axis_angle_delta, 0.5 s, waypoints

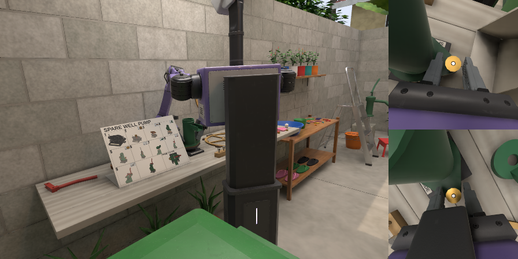R 496 115 884, -8 43 -90, 98 19 0, 39. L 420 240 884, -56 -46 -69, -63 78 0, 39. Base. Camera -929 364 1282, 96 -16 -23, -17 -98 -5

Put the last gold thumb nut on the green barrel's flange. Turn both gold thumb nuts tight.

right position: -0.2 -0.1 0.0; rotation: -0.01 0.00 1.00 36.4; gripper: 1.7
left position: -0.2 0.2 0.0; rotation: -0.01 0.01 1.00 36.0; gripper: 1.7
